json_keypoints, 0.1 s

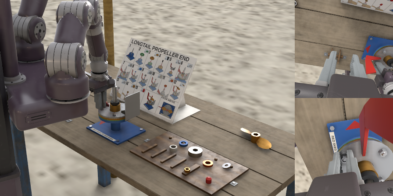R 327 185 108, 0 1 -100, 96 29 0, 13. L 401 414 307, 0 0 -100, 26 -96 0, 30. Base. Camera -368 -1420 945, 45 79 -42, 87 -50 0
{"right": {"points": [326.9, 184.1, 227.8, 311.1, 179.8, 107.7, 343.1, 189.6, 107.8]}, "left": {"points": [401.0, 413.7, 427.3, 407.8, 389.6, 307.3, 394.6, 438.0, 307.3]}, "base": [0.0, 0.0, 0.000]}

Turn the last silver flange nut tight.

{"right": {"points": [327.5, 184.4, 227.8, 306.4, 180.1, 107.8, 348.8, 189.6, 107.9]}, "left": {"points": [401.0, 413.9, 427.2, 407.7, 389.7, 307.2, 394.6, 438.2, 307.2]}}
